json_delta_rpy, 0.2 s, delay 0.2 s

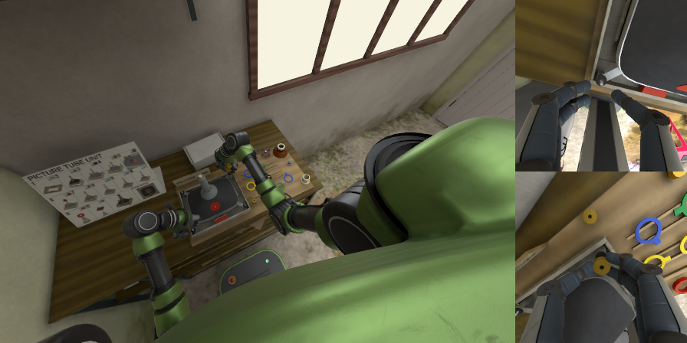R 581 -98 895, 0 0 -100, -49 -87 0, 14, tips 0 -17 145, 12 15 147, -12 13 146. L 371 148 910, -1 0 -100, 19 -98 0, 29, tips 0 23 146, 12 -22 146, -12 -22 146. Base. Camera 95 -30 1640, 47 -23 -85, -43 -90 0

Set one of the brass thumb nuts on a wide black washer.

{"right": {"position": {"x": -0.5, "y": 0.1, "z": -1.5}, "grip": 0.00}}
